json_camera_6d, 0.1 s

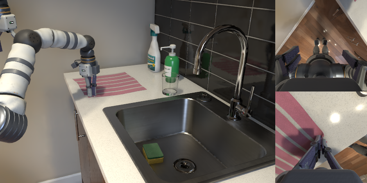R -216 6 1189, 0 92 39, -37 36 -86, 2. L -491 -143 989, 0 92 39, 92 15 -37, 120. Camera 1392, 0 -92 -39
{"right": {"position": [-0.216, 0.006, 1.189], "rotation": [0.931, 0.140, -0.338, -0.366, 0.361, -0.858], "gripper": 0.002}, "left": {"position": [-0.491, -0.143, 0.989], "rotation": [0.396, -0.356, 0.846, 0.918, 0.153, -0.366], "gripper": 0.120}}

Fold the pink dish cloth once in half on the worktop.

{"right": {"position": [-0.213, -0.001, 1.192], "rotation": [0.930, 0.140, -0.340, -0.367, 0.357, -0.859], "gripper": 0.000}, "left": {"position": [-0.491, -0.144, 0.989], "rotation": [0.396, -0.356, 0.846, 0.918, 0.153, -0.366], "gripper": 0.120}}
